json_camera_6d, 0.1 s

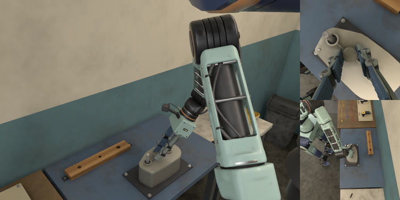R 34 198 940, -54 77 34, -13 -47 87, 30. Camera 717, 4 -88 -47
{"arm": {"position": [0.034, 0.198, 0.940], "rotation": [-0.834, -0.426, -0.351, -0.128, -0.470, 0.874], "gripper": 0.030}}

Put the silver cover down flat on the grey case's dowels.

{"arm": {"position": [0.035, 0.200, 0.942], "rotation": [-0.836, -0.423, -0.351, -0.128, -0.471, 0.873], "gripper": 0.000}}
